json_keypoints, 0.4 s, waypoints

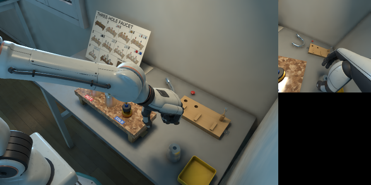R 490 -263 169, -1 2 -100, 92 -40 -2, 62, tips 21 25 177, 34 109 178, 9 108 178, -14 57 94, -30 55 84. Base. Camera 86 -519 777, 54 47 -70, 66 -76 -1
{"arm": {"points": [490.9, -265.6, 289.1, 452.0, -246.9, 169.8, 527.4, -280.1, 168.5], "thumb": [21.3, 24.8, 176.8], "index": [33.9, 108.5, 178.2], "middle": [9.1, 108.2, 177.7], "ring": [-14.0, 56.9, 93.6], "little": [-30.0, 55.3, 84.4]}, "base": [0.0, 0.0, 0.000]}

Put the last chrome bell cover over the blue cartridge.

{"arm": {"points": [491.1, -342.1, 249.2, 451.2, -332.3, 129.2, 531.2, -350.9, 129.2], "thumb": [21.4, 24.9, 176.8], "index": [33.9, 108.6, 178.2], "middle": [9.1, 108.3, 177.7], "little": [-30.4, 55.1, 84.4]}, "base": [0.1, 0.2, 0.000]}
